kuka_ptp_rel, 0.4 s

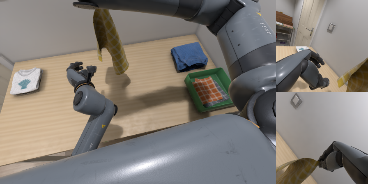R joints 76 42 -53 119 39 -107 64, 566 -27 450, 24 -23 -94, 97 12 22, 0, tips 15 44 123, 24 51 125, 6 51 126, -13 47 121. L joints -11 13 -43 126 -53 -69 129, 496 103 239, 78 -38 -49, -44 -90 -1, 44, tips 17 -17 123, 26 -77 125, 6 -77 125, -15 -77 121. Torso joints 712. Base. Camera 112 -17 667, 44 -12 -89, -26 -96 0

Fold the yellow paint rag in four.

R: PTP_REL {A1 0.03, A2 0.04, A3 0.08, A4 0.01, A5 0.07, A6 -0.02, A7 -0.04}
R: GRIP(0.1)
L: PTP_REL {A1 7.08, A2 -1.98, A3 -6.23, A4 -5.66, A5 -5.85, A6 -13.91, A7 9.18}
L: GRIP(43.5)
